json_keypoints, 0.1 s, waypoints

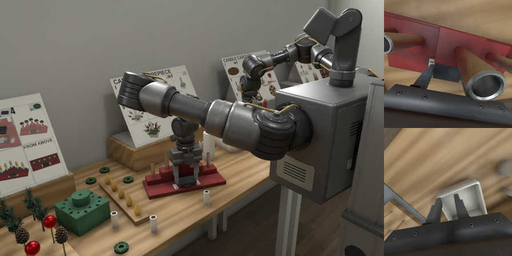R 559 -181 891, 0 1 -100, 28 96 0, 30. L 460 240 823, 0 0 -100, -30 -95 0, 64. Base. Camera -416 854 1432, 75 -55 -36, -60 -80 -2
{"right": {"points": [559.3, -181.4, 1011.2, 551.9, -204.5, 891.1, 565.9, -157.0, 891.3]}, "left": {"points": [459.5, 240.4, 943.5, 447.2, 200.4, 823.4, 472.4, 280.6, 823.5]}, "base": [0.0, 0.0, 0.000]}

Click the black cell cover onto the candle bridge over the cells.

{"right": {"points": [559.3, -181.2, 1011.1, 551.9, -204.3, 891.0, 565.9, -156.7, 891.2]}, "left": {"points": [459.2, 240.5, 945.4, 448.7, 204.9, 825.4, 470.9, 275.9, 825.4]}, "base": [0.1, 0.0, 0.000]}
